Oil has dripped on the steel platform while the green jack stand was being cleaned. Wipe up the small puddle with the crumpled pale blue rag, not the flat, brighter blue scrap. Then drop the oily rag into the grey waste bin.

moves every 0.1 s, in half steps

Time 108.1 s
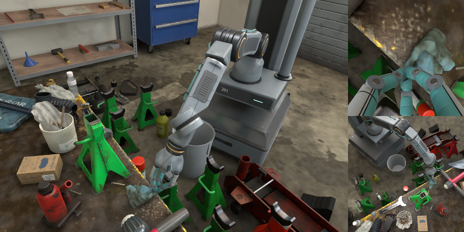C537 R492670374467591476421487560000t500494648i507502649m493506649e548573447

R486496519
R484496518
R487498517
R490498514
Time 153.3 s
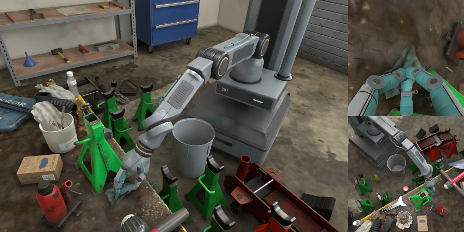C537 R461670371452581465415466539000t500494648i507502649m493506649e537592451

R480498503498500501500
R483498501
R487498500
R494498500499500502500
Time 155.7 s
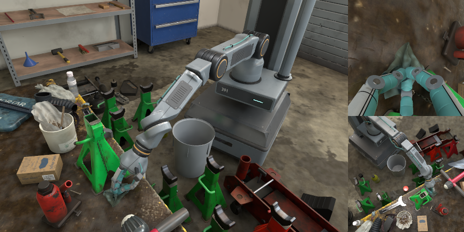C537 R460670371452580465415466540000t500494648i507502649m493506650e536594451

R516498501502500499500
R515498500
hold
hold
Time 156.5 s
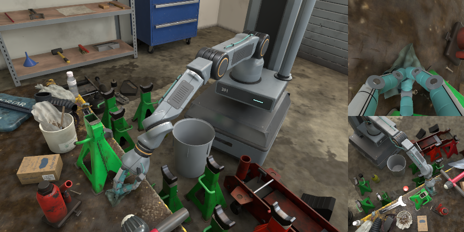C537 R461670371452581465415466539000t500494648i507502649m493506649e537592451

R485498502
R487498502
R491498502499500502500
R502498499
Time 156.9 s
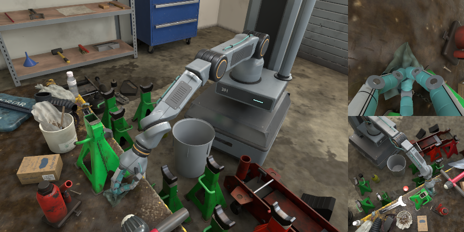C537 R459670371451580465415466540000t500494648i507502649m493506649e536594451

R516498494500500500500
R526496491501500498500
R532498491
R534498489503500497500
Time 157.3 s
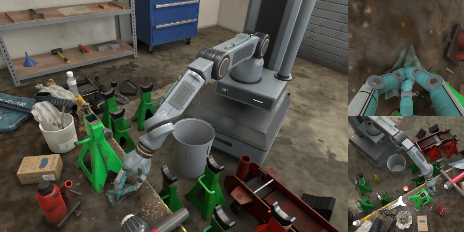C537 R463670369452580465415466540000t500494648i507502649m493506650e537592450

R536498490
R534498489503500497500
R534498491
R535498496501500496500
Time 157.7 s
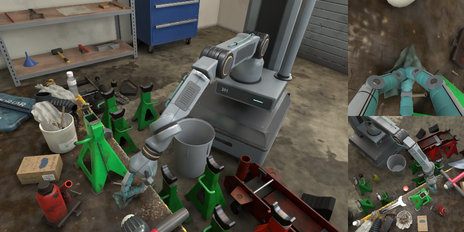C537 R469670368453582466414467539000t500494648i507502649m493506649e540590448

R535498500504500495500
R531496509504500493500
R528498519504500493500
R524498526504500493500
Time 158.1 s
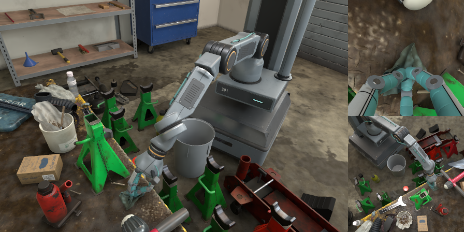C537 R474670369456584468413469538000t500494648i507502649m493506649e542585448

R521498529507500492500
R516498530507500492500
R515496527
R507498519
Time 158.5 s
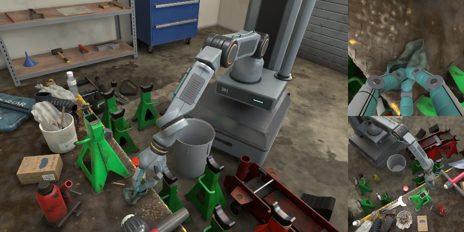C537 R477670374459586471412471537000t500494648i507502649m493506650e542579449

R498498506
R492498498
R489498495498500501500
R489498495t500513493i483492489m517489489
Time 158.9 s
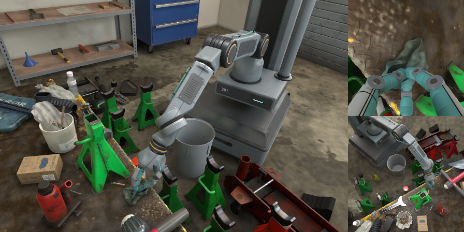C537 R476670374459586471412471538000t500494648i507502649m493506649e542580449

R489498495497500503500t500512494i484493491m516489490
R491498495
hold
hold
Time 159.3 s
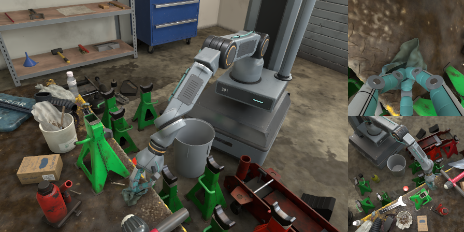C537 R474670373458586470412470538000t500494648i507502649m493506650e541581449

hold
hold
R507498498
R512498495
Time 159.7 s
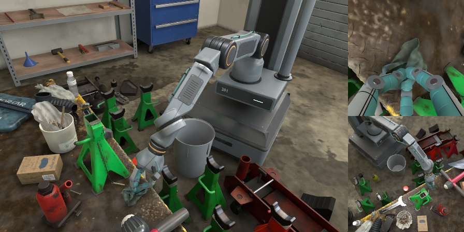C537 R475670373458586470412470538000t500494648i507502649m493506650e541581449

R516498496501500498500
R518498501503500497500
R517498507
R516498511503500497500
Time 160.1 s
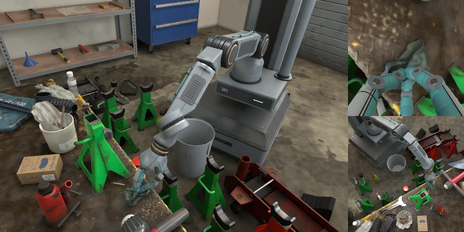C537 R478670373459586471412471537000t500494648i507502649m493506650e542580449

R512498516503500497500
R507498519504500495500
R500498521
R494498519
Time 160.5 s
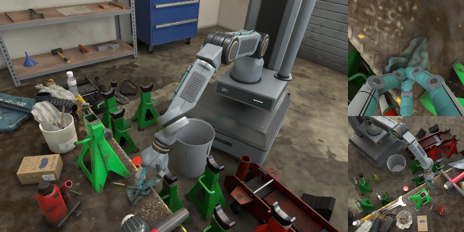C537 R479670376461588472411472537000t500494648i507502649m493506650e542577450

R487498515
R485498510
R482498503498500501500
R484498497
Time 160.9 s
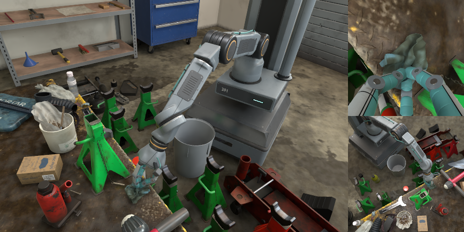C537 R476670377461588472411472537000t500494648i507502649m493506650e541577451

R486498490497500503500
R491498487497500503500
R496498484
R503498484497500503500
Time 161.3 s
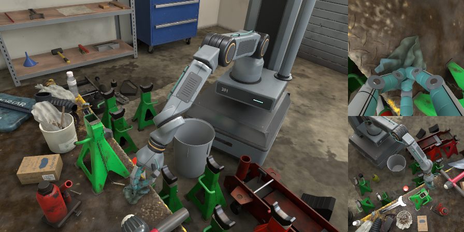C537 R475670375460587471412472538000t500494648i507502649m493506650e541579450

R508498486
R512498487499500502500
R515498492
R517498499501500498500
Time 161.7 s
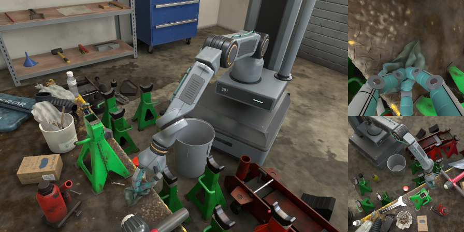C537 R477670373459586471412471538000t500494648i507502649m493506650e542580449

R517498507501500496500
R516498511503500497500
R510498515503500497500
R506498516503500497500
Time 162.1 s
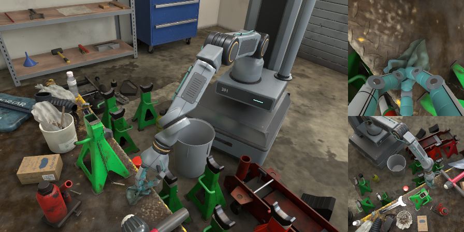C537 R479670375460587472412472537000t500494648i507502649m493506650e543578449

R499498518
R493498517
R487498515501500498500
R485498510
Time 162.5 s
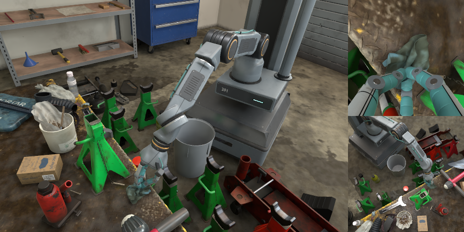C537 R478670377461588472411473537000t500494648i507502649m493506650e542576450

R482498503499500502500
R484498497
R488498492497500503500
R491498487497500503500
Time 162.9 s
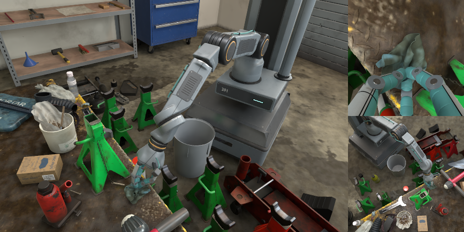C537 R475670377461587472412472537000t500494648i507502649m493506650e541577451

R496498484497500503500
R503498484
R506498485
R512498487
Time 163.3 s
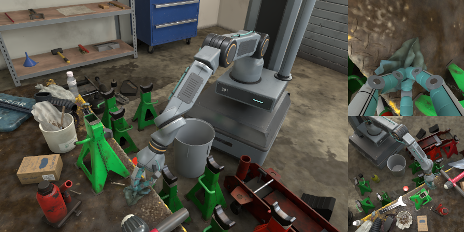C537 R476670374459587471412471538000t500494648i507502649m493506650e541579450

R515498492
R517498499
R517498505501500498500
R516498511503500497500
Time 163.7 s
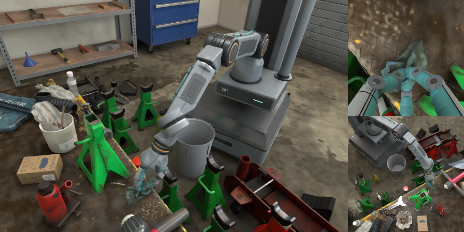C537 R478670374460587471412472538000t500494648i507502649m493506650e543578449

R510498515504500495500
R505498518
R499498518501500496500
R493498517
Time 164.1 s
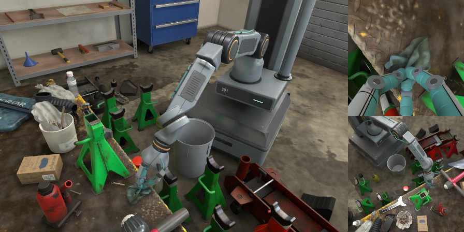C537 R479670377462588472411473537000t500494648i507502649m493506650e542576450

R488498513
R485498510500500500500
R484498504499500502500
R484498497499500504500
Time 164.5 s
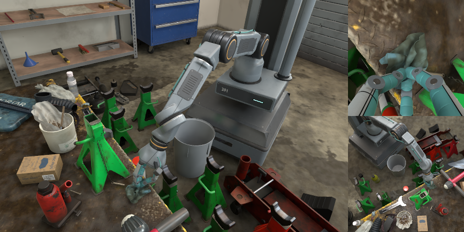C537 R477670378462588472411473537000t500494648i507502649m493506650e541576451

R488498492497500503500
R491498487497500503500
R496498484497500503500
R501498484
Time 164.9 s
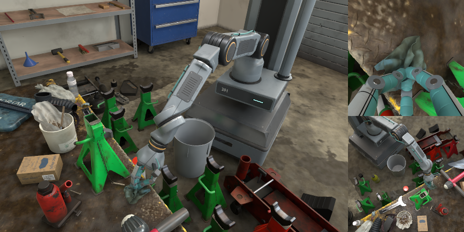C537 R475670376460587471412472537000t500494648i507502649m493506650e541578450

R506498485
R512498487
R517498492
R517498499501500498500
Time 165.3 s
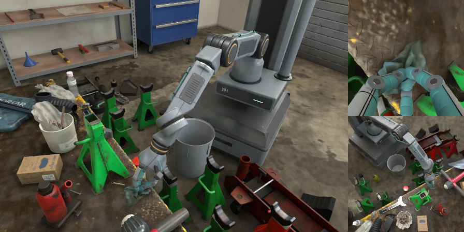C537 R477670374460587471412471537000t500494648i507502649m493506650e542579449

R517498507
R514498510503500497500
R510498515503500497500
R506498516503500497500
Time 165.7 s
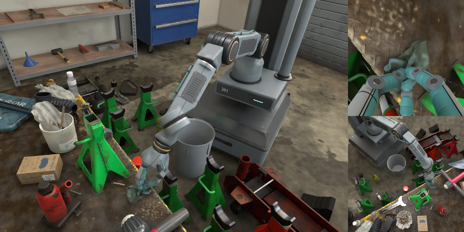C537 R479670375461588472411472537000t500494648i507502649m493506650e543577449

R499498518501500496500
R493498517
R487498515
R485498510500500500500
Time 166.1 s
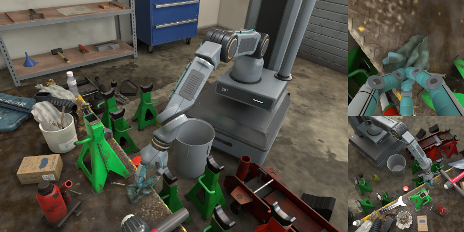C537 R478670378462588472411473537000t500494648i507502649m493506650e542575451

R484498504499500502500
R484498497
R488498492497500503500
R491498487497500503500
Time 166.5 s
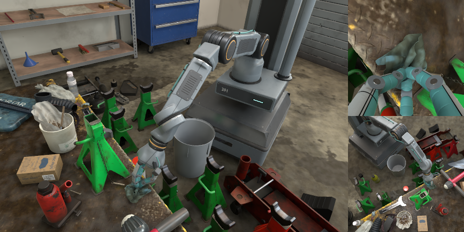C537 R476670378461588472411473537000t500494648i507502649m493506650e541577451

R496498484497500503500
R501498484
hold
R502498494499500502500
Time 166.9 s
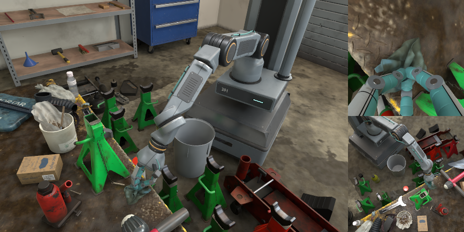C537 R476670375460587471412472537000t500494648i507502649m493506650e541579450

hold
R501498498
hold
hold
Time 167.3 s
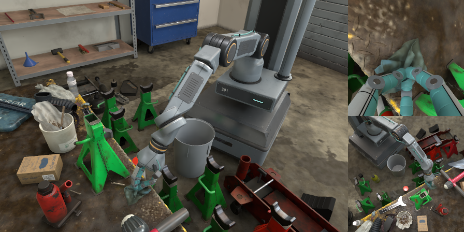C537 R476670375460587471412471537000t500494648i507502649m493506650e541579450

R502486501
R506472502
R510446503
R515424506
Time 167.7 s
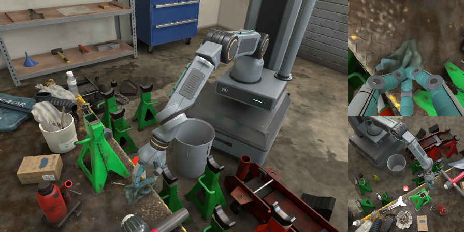C537 R477665375460587471412471537000t500494648i507502649m493506650e542576450

R520404510498498499500
R529394515498494499500
R541392525499486498500
R551398534499478498500
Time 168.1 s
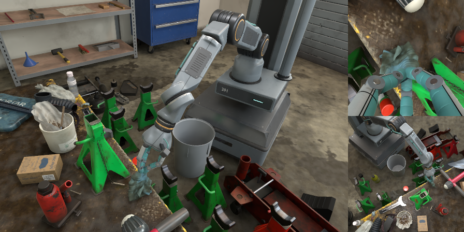C537 R482649378461587468410472533000t500494648i507502649m493506650e546561454

R557412542497472497500
R556428544497470495500t500513493i482492489m519488488
R545446538497474495500t500515491i480490486m521487486
R533462529497480497500t500517490i478489485m523485484
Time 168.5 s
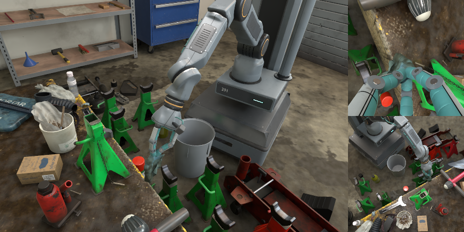C537 R491637384469587461405474519000t500494648i507502649m493506649e550544463

R520478516499488498500t500515492i480490487m521487486
Rt500512494i484493491m516489490
hold
hold
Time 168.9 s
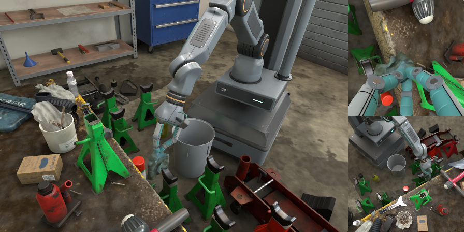C537 R493636385471587460404475516000t500494648i507502649m493506650e551541465

hold
hold
hold
hold
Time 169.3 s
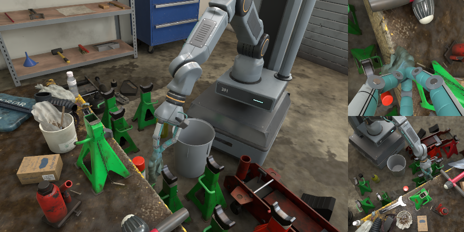C537 R493636385471587460404475516000t500494648i507502649m493506650e551541465

hold
hold
hold
hold
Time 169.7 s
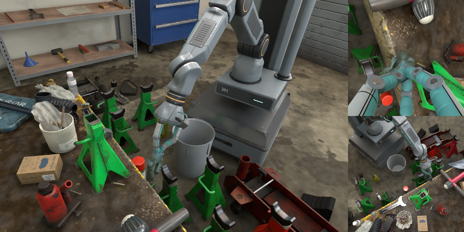C537 R493636385471587460404475516000t500494648i507502649m493506650e551541465

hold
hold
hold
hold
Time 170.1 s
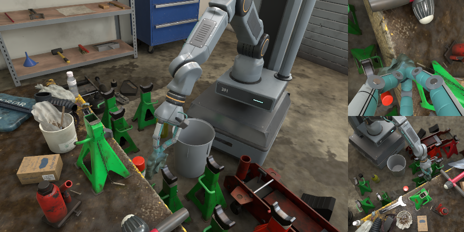C537 R493636385471587460404475516000t500494648i507502649m493506650e551541465

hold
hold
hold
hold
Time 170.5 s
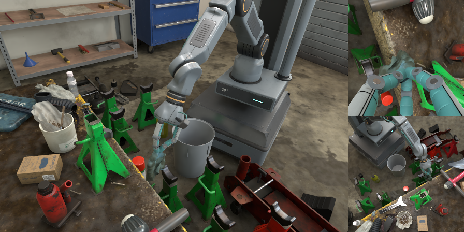C537 R493636385471587460404475516000t500494648i507502649m493506650e551541465

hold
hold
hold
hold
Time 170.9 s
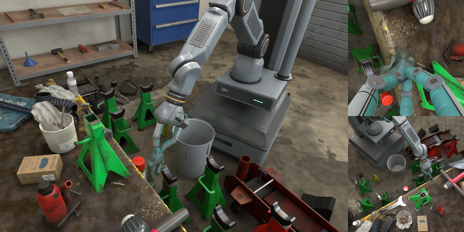C537 R493636385471587460404475516000t500494648i507502649m493506650e551541465

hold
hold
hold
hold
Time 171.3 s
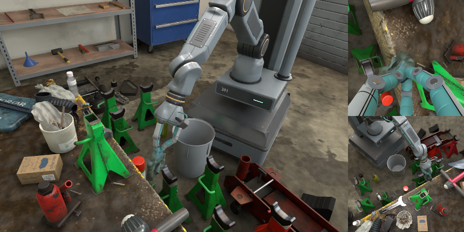C537 R493636385471587460404475516000t500494648i507502649m493506650e551541465

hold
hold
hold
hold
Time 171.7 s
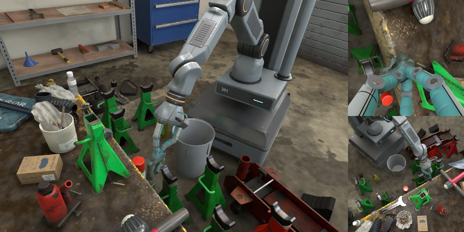C537 R493636385471587460404475516000t500494648i507502649m493506650e551541465

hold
R506498514501500498500
R514500529503502497500
R525502555509504492500
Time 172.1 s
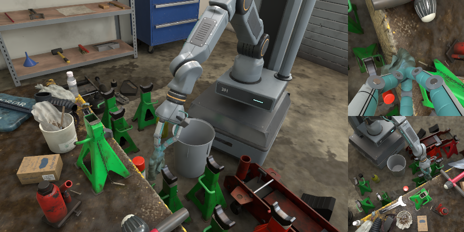C537 R494636388472587461404476516000t500494648i507502649m493506650e551540466

R536506577514506489500
R544508598517506486500
R549508610517506484500
R553510618520508483500t500513493i482492489m519488488
